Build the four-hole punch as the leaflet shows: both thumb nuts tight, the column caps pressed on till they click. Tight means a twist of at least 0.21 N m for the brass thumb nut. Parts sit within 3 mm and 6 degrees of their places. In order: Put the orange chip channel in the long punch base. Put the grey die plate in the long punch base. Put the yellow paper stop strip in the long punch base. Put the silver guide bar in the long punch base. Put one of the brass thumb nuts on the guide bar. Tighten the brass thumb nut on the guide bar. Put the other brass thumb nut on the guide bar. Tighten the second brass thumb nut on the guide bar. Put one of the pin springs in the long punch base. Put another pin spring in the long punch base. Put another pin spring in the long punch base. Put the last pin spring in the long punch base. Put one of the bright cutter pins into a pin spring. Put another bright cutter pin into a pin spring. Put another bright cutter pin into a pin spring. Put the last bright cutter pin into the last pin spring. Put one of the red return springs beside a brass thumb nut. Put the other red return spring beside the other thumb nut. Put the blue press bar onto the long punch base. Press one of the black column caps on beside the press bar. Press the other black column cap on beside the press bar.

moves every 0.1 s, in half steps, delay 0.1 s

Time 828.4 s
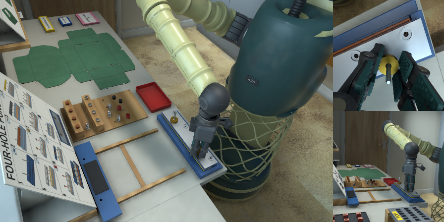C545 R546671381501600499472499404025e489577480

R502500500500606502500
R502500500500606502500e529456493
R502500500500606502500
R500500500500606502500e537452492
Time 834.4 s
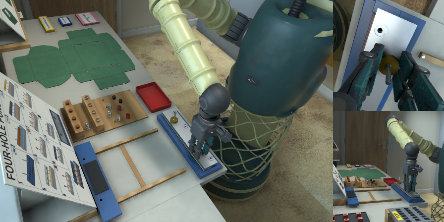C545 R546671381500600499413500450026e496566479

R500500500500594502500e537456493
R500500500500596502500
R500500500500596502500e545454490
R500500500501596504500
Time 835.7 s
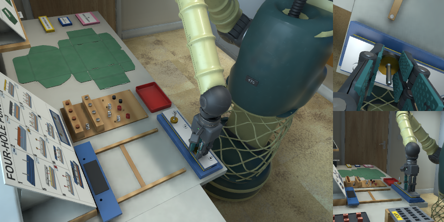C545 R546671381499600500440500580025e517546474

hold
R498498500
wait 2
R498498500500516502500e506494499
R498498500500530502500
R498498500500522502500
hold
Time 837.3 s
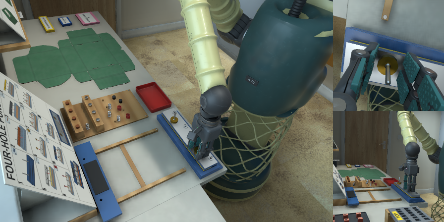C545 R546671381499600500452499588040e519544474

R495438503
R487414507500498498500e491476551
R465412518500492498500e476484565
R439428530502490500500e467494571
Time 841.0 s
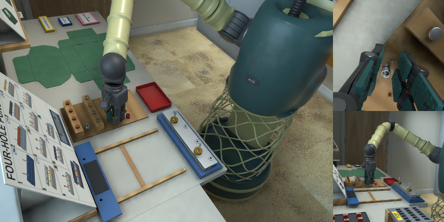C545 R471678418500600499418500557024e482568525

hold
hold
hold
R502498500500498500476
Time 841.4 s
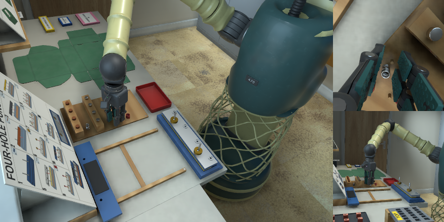C545 R470679418499600499418500557024e482568525

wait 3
R500500500
hold
R500496500
R500490500
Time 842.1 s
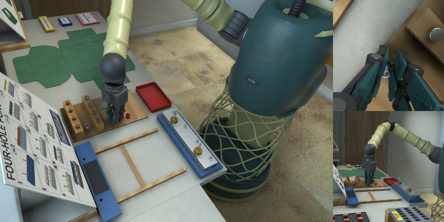C545 R471678418500600499417500556012e482568525

R510470500500498500500
R525444502500494500500
R548434505502488500500e517472521
R574442508502482500500e517474521
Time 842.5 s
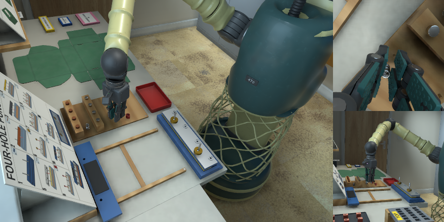C545 R473672418499600499416500555012e483565527

R587456511502478500500e519472518
R593460512500476498500e518472516
R593458512500474498500e517474512
R592458510502474500500e516476509
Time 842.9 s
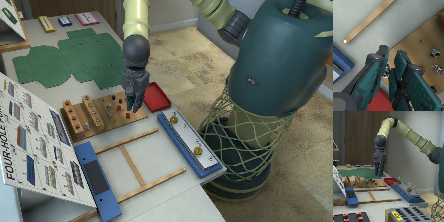C545 R491661420499600499409500541012e488559532

R592460510502476498500
R593460512502476498500
R593468512502476498500
R591486510500476498500e511486493
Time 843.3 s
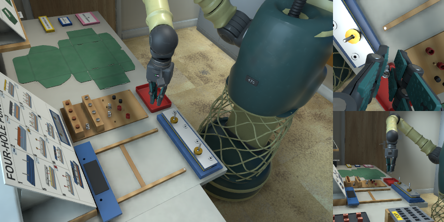C545 R511652423499600499403500523012e492553533

R573518506500480498500e500498482
R544556504502488498500e491512469
R521574501502494498500e486520466
R508570498e485520471
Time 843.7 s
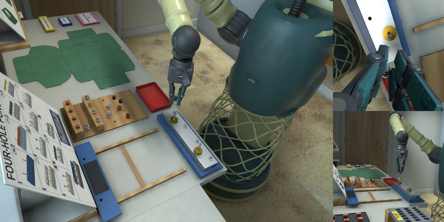C545 R526655424500600499400500509012e493551529

R504546499e489514480
R502520502
hold
R500498500
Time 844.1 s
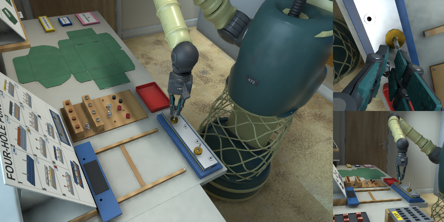C545 R527666424500600499400500508012e491554525

hold
R500504500
R500512502498500502500
R500514502
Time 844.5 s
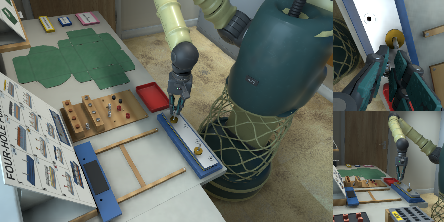C545 R527666424500600499400500508012e491554525

R502512500
R502508500
R500504500
hold
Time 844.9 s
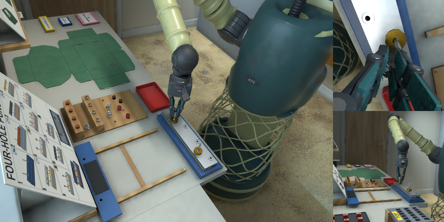C545 R527669425499600499400500508012e491554524

hold
R500500498500500500515
R500500498500500500511
hold
hold
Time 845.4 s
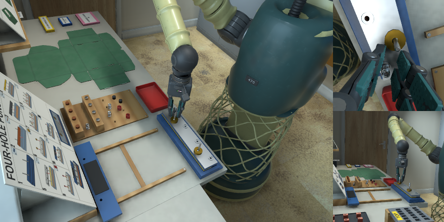C545 R527669424500600499400500508024e491554523

R502494500
R502482502
R494458501e501494524
R482428500500498500500e505492540
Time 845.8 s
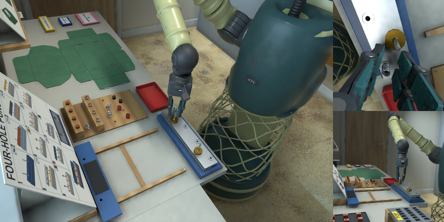C545 R527667425499600499400500508024e491554524

R456428498500494500500e502498545
R427452496500490500500e490514539
R406482495502488500500e478528532
R398508495502488500500e474536520
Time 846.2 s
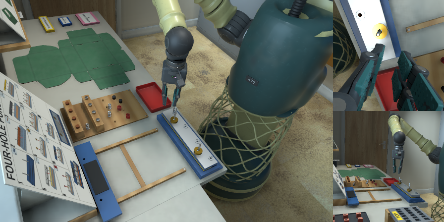C545 R517654424499600498400499504024e491554534

R396520495500488500500e474538514
R396524495500488502500e476536510
R396526495500488502500e477536505
R398526495500488502500e478536503
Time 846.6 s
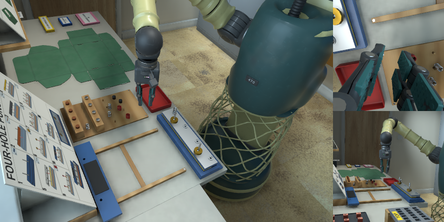C545 R495657423500600499400500494024e485563537

R398526495498488502500e479536499
R400530494498488502500e480536494
R415536495500490502500
R440544497500494502500
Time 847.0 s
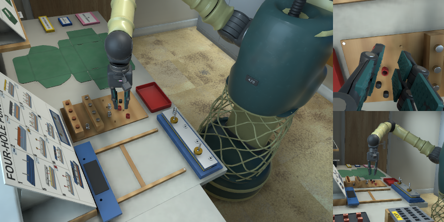C545 R472662422500600499401500485024e480571537

R467536497500496502500
R487518499
hold
hold
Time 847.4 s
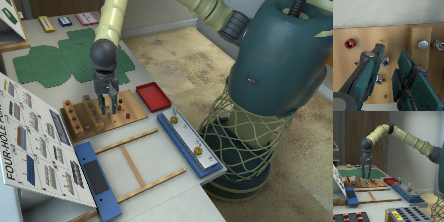C545 R463670422500600499402500482024e478575535

hold
R500522500
R502542502e491518496
R502544502
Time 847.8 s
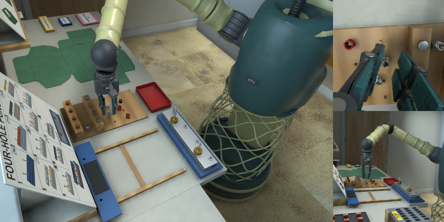C545 R464671422499600499402499482024e478575534

R500532500
R502516500
hold
hold
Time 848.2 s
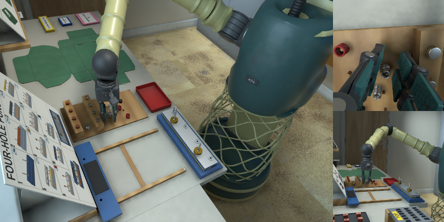C545 R464679422500600499402499482024e477578533

R500498500498500500476
hold
hold
hold
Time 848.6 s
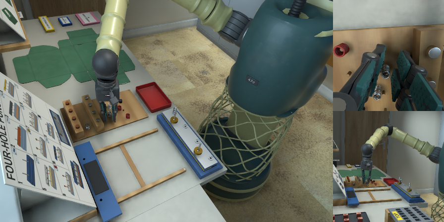C545 R464678422499600499402499482012e477578534

R502498500
R502484500
R504466499
R525446494e512478506
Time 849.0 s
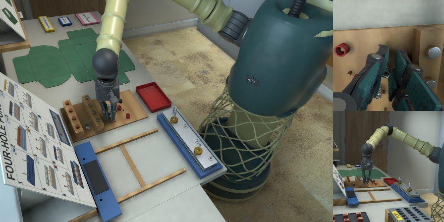C545 R464677422499600498402499482012e477577534

R551436490e515470503
R575442485e519464494
R590454481502500500500e519464485
R594466481e518466480
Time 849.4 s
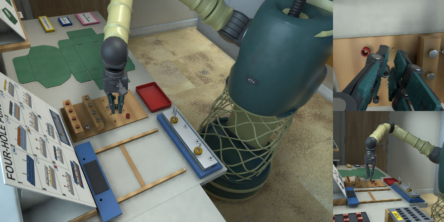C545 R474665420499600498402499482012e480571535

R596468480e519466477
R598470482e521466475
R598472482e520466473
R598470480e523466468
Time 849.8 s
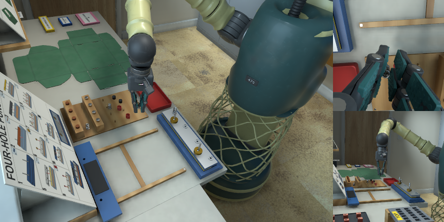C545 R495658416499600499402499482012e485563530

R598470480e525466468
R598472480e527466465
R596472480e528466463
R594488481e527472457
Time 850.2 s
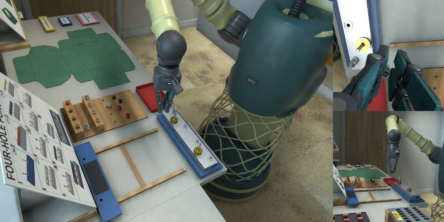C545 R516651412499600499402499482012e491555522

R590510481e522480452
R571540486e513494448
R547564489e503508450
R523572495e495518460
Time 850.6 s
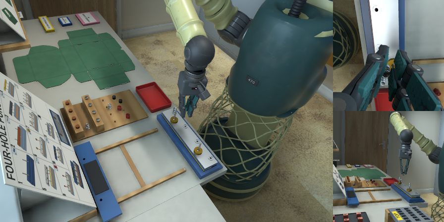C545 R535653408499600499402499482012e496550511

R509560496e493518471
R504534499
hold
hold
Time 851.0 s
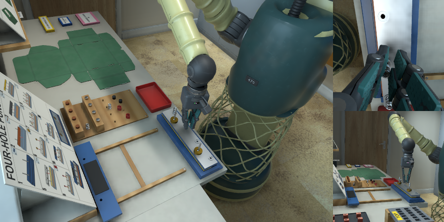C545 R538666407500600499402499482012e495553504

hold
R500508500
R500514500
R500514500
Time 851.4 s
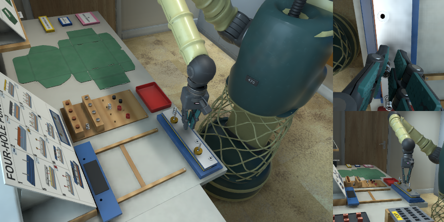C545 R538666407500600499402499482012e495553504

R500512500
hold
hold
hold
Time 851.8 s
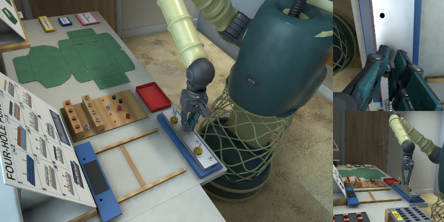C545 R538669407500600499402499482012e495554503

R500500500500500500514
R500500500500500500512
hold
hold
R500494500
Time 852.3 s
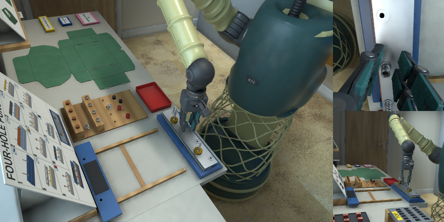C545 R538669407500600499402499482024e495554503

R500482500
R494458501e501490524
R483428506500502500500e500484545
R456424516500504500500e495488561
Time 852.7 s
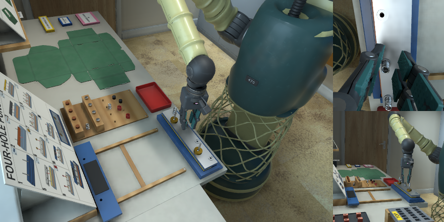C545 R537664407500600499402499482024e495553506

R426452527500504500500e483506570
R405486532500506500500e474522567
R397510534502508500500e471530560
R397520534502506500500e471534554
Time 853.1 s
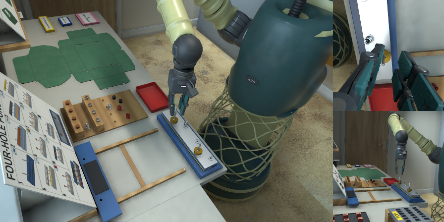C545 R523653413500600498401499485024e492553521

R398524531500506502500e475534551
R397524534500508502500e478534548
R397524534500508502500e480534546
R399524533500506502500e481532543
